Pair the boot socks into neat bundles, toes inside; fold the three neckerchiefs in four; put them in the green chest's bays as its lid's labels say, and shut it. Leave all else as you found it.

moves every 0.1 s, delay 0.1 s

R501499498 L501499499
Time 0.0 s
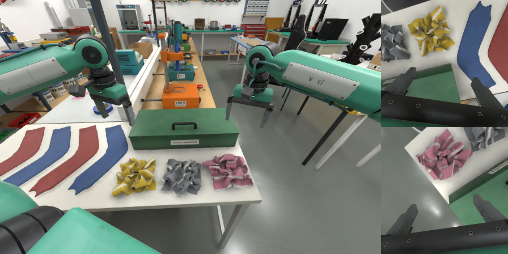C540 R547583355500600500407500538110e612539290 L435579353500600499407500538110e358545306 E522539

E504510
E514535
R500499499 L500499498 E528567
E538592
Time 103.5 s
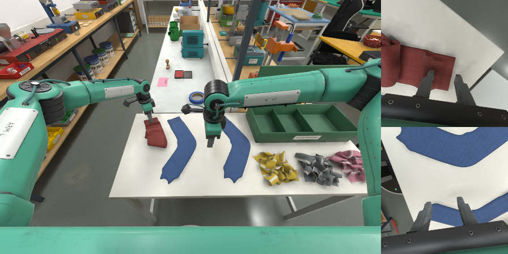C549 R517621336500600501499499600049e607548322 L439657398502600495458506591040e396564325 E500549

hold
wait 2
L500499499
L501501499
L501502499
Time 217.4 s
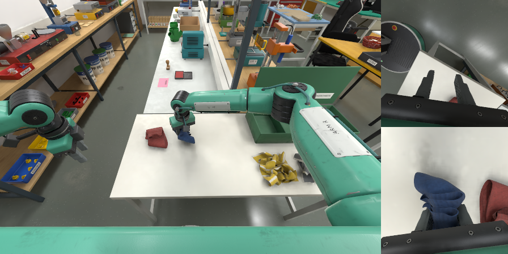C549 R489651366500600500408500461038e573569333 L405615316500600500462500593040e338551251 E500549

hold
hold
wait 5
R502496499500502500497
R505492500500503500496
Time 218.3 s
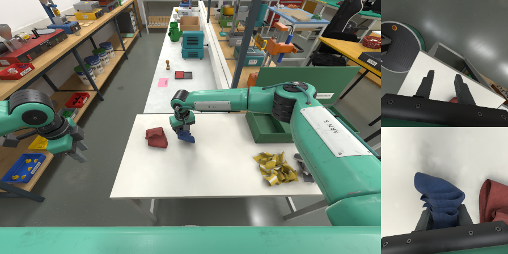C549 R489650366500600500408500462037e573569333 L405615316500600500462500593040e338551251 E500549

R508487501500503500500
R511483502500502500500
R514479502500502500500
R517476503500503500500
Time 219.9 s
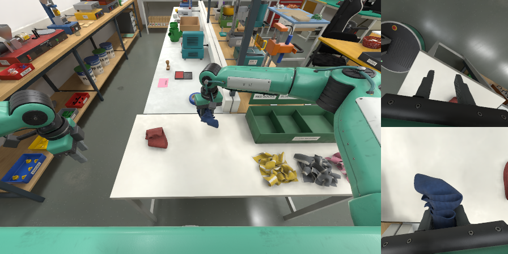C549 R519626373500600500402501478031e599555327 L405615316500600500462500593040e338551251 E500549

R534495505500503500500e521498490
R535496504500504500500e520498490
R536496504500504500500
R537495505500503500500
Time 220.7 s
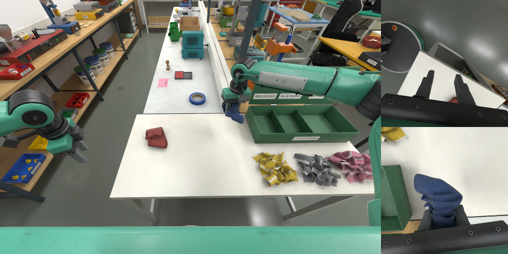C549 R549623378500600500401500488031e618553316 L404615316500600500462500593040e338551251 E500549

R540497505500503500500
R540497505500503500500
R539497504500503500500
R540497504500503500500e514498487
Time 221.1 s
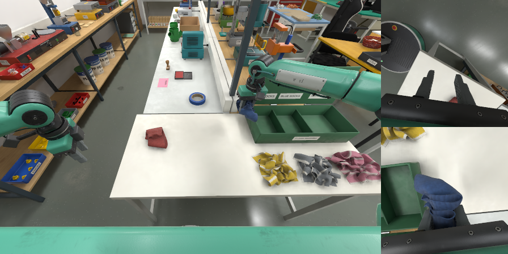C549 R566622380500600500400500493031e626554310 L404615316500600500462500593040e338551251 E500549

R539497504500504499500
R538497504500504499500
R537498503500503500500
R536498503500503500500
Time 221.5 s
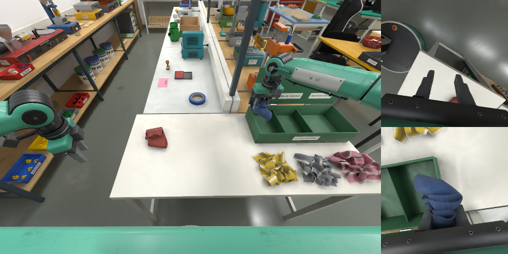C549 R585621383500600500400500499031e634553303 L404615316500600500462500593040e338551251 E500549

R534498503500503500500
R533498503501504500500
R532498503501504500500
R530498503500503500500
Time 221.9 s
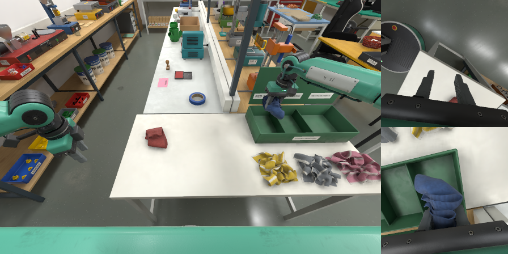C549 R600620384500600500400500504031e637554299 L404615316500600500462500593040e337551251 E500549

R527498502500503500500
R526499501500503499500e502497497
R525501501500503499500
R524502502
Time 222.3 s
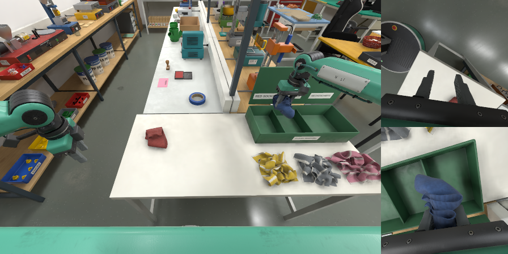C549 R610620386500600500400500508031e638554297 L404615316500600500462500593040e337551251 E500549

R524504501500501500500
R524506501
R524508501501501500500
R523510500
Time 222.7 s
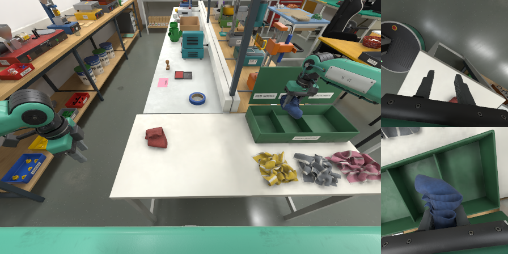C549 R621622387500600499400500510031e639555296 L404615316500600500462500593040e337551251 E500549

R522510500500502500500
R520510501
R516509501500501500500
R513508500500501500500
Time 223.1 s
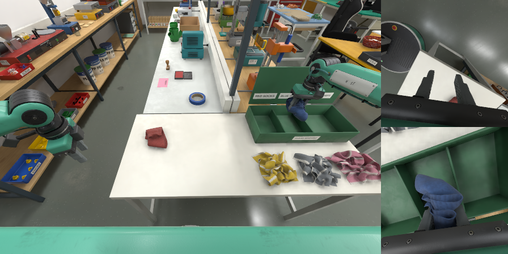C549 R632628387500600500401500512031e640558296 L404615316500600500462500593040e337551251 E500549

R509505499
R506503499500501499500
R503501499
R501499499500501500500
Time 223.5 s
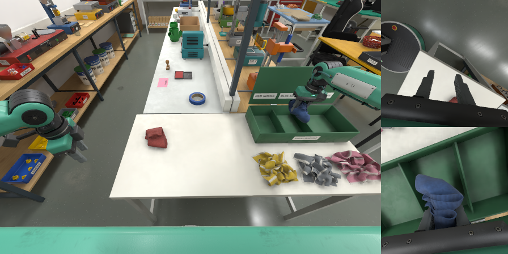C549 R635630388500600499401500513031e639559296 L404615316500600500462500593040e337551251 E500549

hold
hold
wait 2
R499499499
R498499498
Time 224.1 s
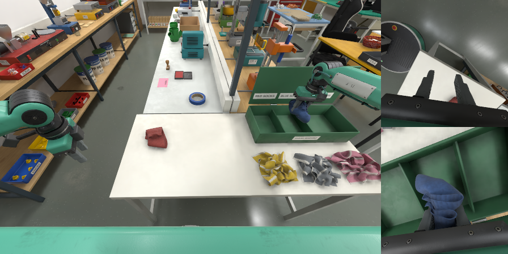C549 R635630388500600499401500514031e639559296 L404615316500600500462500593040e337551251 E500549

hold
hold
hold
hold
hold
hold
R500499499
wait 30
R500501499
R501504499501501500500
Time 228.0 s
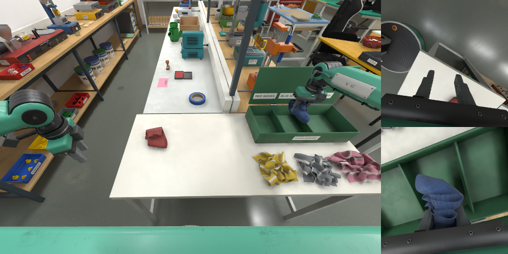C549 R635630388500600499401500514031e640559296 L404615316500600500462500593040e337551251 E500549

R501508499
R502511498500502500500
R502514498
R502516498500501500500
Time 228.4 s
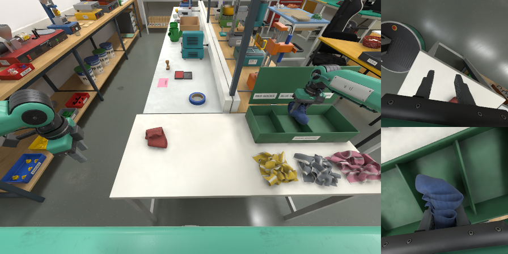C549 R636634388500600500401500515031e640560296 L404615316500600500462500593040e337551251 E500549

R502517499501501500500
R502516499501502500500
R501515498
R501513499500501500500
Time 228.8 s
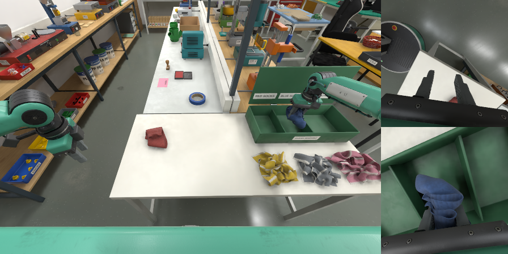C549 R637641387500600500402500517031e639563296 L404615316500600500462500593040e337551251 E500549

R500511499
R500510499
R500510499
R500510499
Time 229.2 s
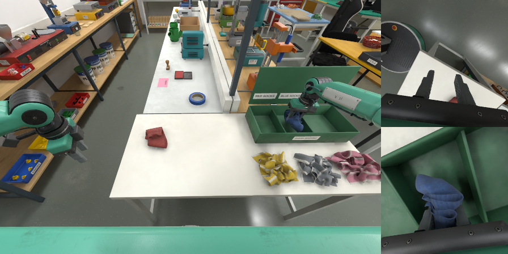C549 R637647387500600500402500518031e638566297 L404615316500600500462500593040e337551251 E500549

R499510499500501500500
R500510499
R500509499e495502506
R500509499
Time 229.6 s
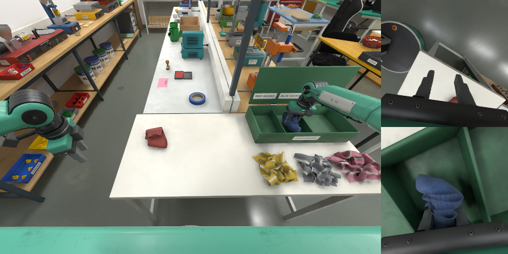C549 R637653387500600500402500519031e637568298 L404615316500600500462500593040e337551251 E500549

R499508499
R499507499
R500505499500501500500
R500505499
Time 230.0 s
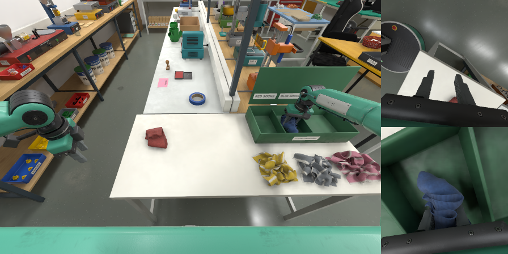C549 R637657387500600500402500519031e636570299 L404615316500600500462500593040e337551251 E500549

R500503499
R500501499
hold
hold
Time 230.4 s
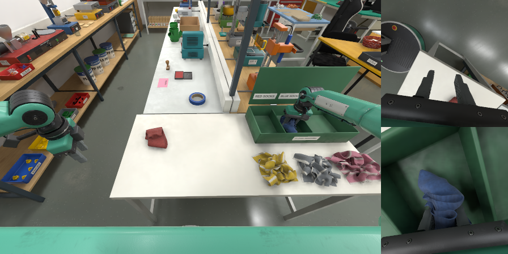C549 R637658387500600500402500520031e636570300 L404615316500600500462500593040e337551251 E500549

R500500498501500500510
hold
hold
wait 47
R500499499500500500509
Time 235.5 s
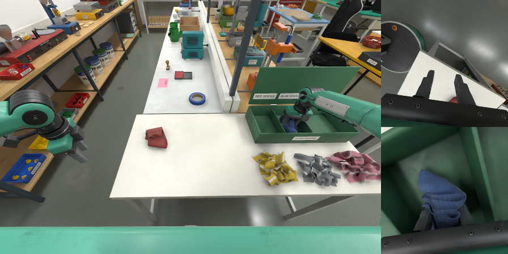C549 R637658387500600501402500520041e636570299 L404615316500600500462500593040e337551251 E500549

hold
hold
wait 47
R500498499500500500508
hold
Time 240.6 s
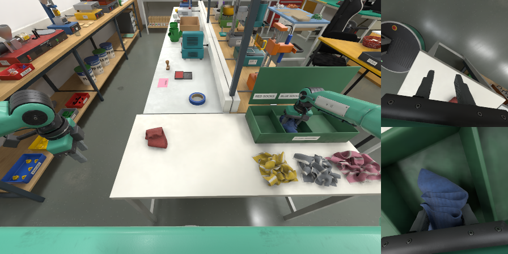C549 R637658387500600501402500520050e636570299 L404615316500600500462500593040e337551251 E500549

hold
hold
R500499499500500500510
hold
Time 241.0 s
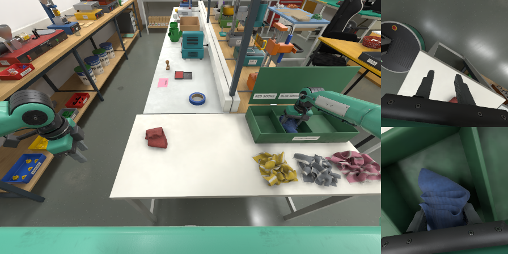C549 R637658387500600500402500520058e636570299 L404615316500600500462500593040e337551251 E500549

R500499499500500500508
hold
hold
hold
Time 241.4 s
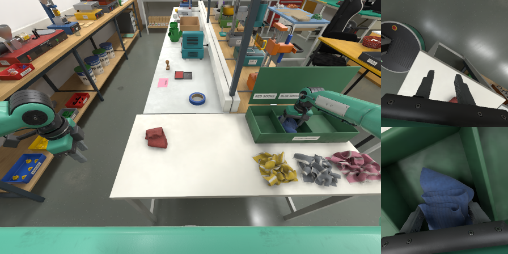C549 R637658387500600500402500520076e636570299 L404615316500600500462500593040e337551251 E500549

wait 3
R500497499
R500495499
R499491499
R499488499
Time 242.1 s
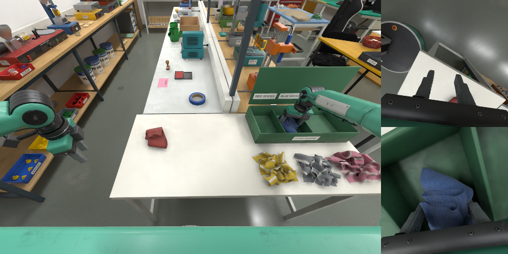C549 R637657387500600500402500520076e636570299 L404615316500600500462500593040e337551251 E500549

R500484499
R500482498
R500480499
R500479499
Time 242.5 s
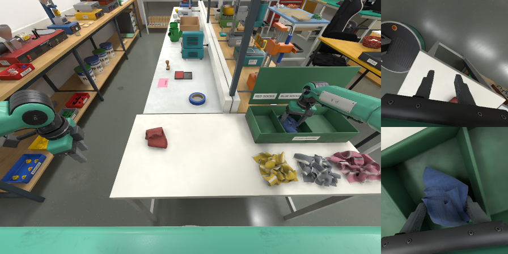C549 R637649387500600500402500520076e638567297 L404615316500600500462500593040e337551251 E500549

R500478499
R500477498500499499500
R500477498
R500478499
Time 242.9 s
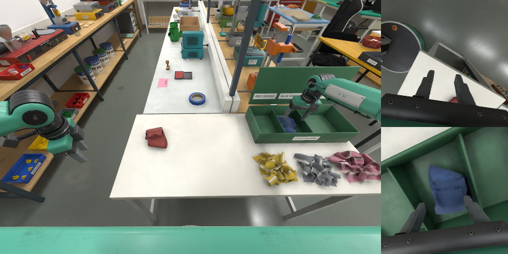C549 R637640387501600500402501519076e639563296 L404615316500600500462500593040e337551251 E500549

R500480499
R500481498
R497480498
R494480497500499500503
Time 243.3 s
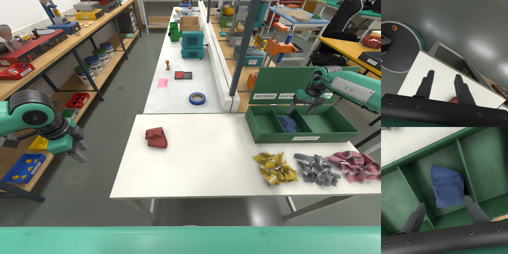C549 R637632387501600500402501519076e640559295 L404615316500600500462500593040e337551251 E500549

R490480497
R488481497500499500500
R489485497
R493489497
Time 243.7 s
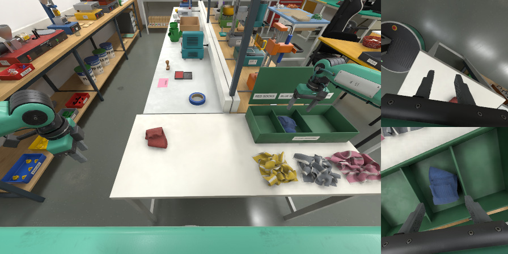C549 R632624386501600501402501517079e641557294 L404615316500600500462500593040e337551251 E500549

R497495497
R499498498
hold
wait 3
R496498499500498500503
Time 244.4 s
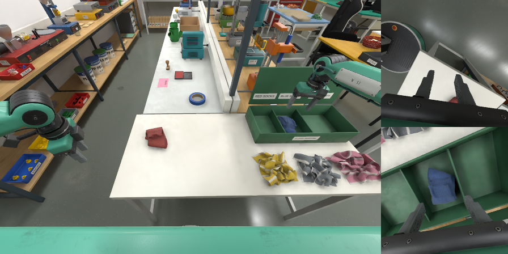C549 R631623386501600500402501518079e642556293 L404615316500600500462500593040e337551251 E500549

R492498498
R486497497500498500500e498497502
R481496497500498500500e497494503
R474495497500498501500e497497503
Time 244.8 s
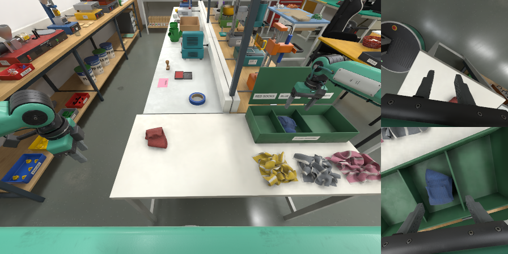C549 R628623385501600500401501515082e641556293 L404615316500600500462500593040e337551251 E500549

R469496495500498501503e496499506
R464495495500498500500
R462495495500498500500
R458494495500497500500
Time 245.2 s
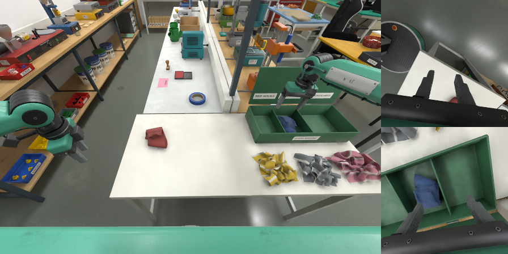C549 R615621384500600500401500512085e640554295 L404615316500600500462500593040e337551251 E500549

R457495494500497500503
R455495494
R454495494500498501500
R455496494500498501500
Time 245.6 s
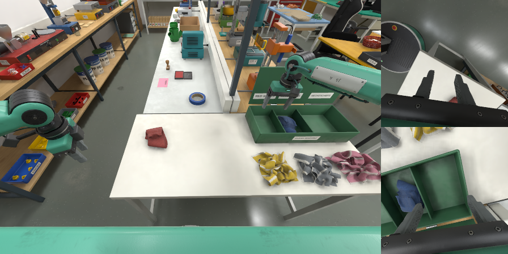C549 R594619382500600500400500508088e636553300 L404615316500600500462500593040e337551251 E500549

R455496494500498500500e484495517
R457497494500498500500e484495516
R460498494500497501504e483497517
R461499494500497501500
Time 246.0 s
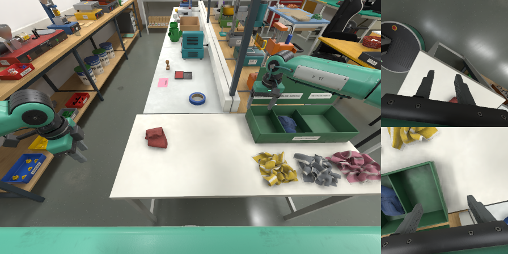C549 R575617380500600500400500505089e630551306 L404615316500600500462500593040e338551251 E500549

R460499494500497500500
R461501494500497500500
R458501495500497500504
R457502494500497500500
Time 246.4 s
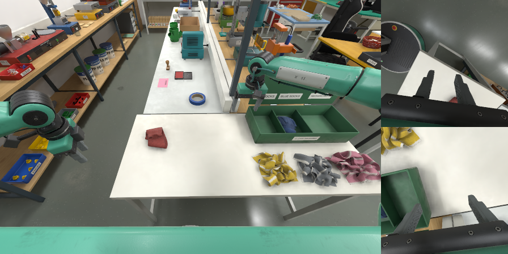C549 R560618378500600500400500501092e624551311 L404615316500600500462500593040e338551251 E500549

R455502493500497500500
R455503494500497501500
R454503494500497501500e470500518
R454504494500497500500
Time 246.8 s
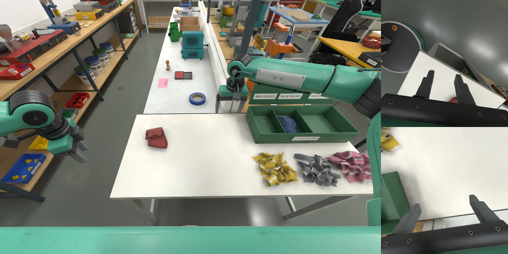C549 R540620376500600500400500496096e614552319 L404615316500600500462500593040e338551251 E500549

R453504493500497500504
R454505493500497501500
R455505494500497501504
R456506494500497500500
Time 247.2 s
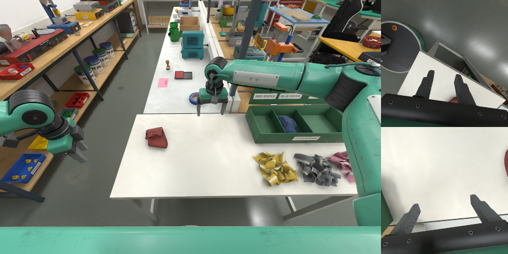C549 R517622373500600500400500491101e596553328 L405615316500600500462500593040e338551251 E500549

R455506494500497500500
R456506494501497500500
R458506494501497501504
R461507494500497501500e462504507
